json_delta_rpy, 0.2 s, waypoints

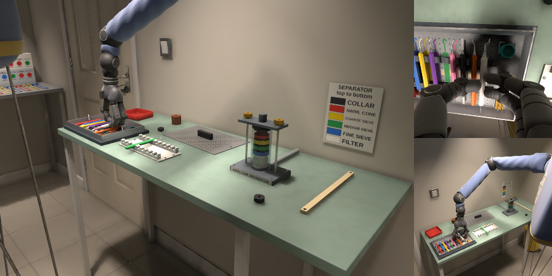R 744 -91 893, 5 7 -100, -60 -80 -9, 4, tips 0 -15 158, 15 12 159, -15 12 160. Base. Camera -481 -652 1267, 94 12 -32, 13 -99 0

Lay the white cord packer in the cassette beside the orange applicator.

{"arm": {"position": {"x": 1.2, "y": 0.0, "z": -9.4}, "rotation": {"roll": 0.3, "pitch": 0.2, "yaw": 0.0}, "grip": 0.00, "thumb": {"thumb_x": 0.0, "thumb_y": 3.6, "thumb_z": -2.1}, "index": {"index_x": 0.0, "index_y": -2.0, "index_z": -1.3}, "middle": {"middle_x": 0.0, "middle_y": -1.8, "middle_z": -0.9}}, "base": {"forward": 0.0, "left": -0.1, "turn_left": 0.0}}
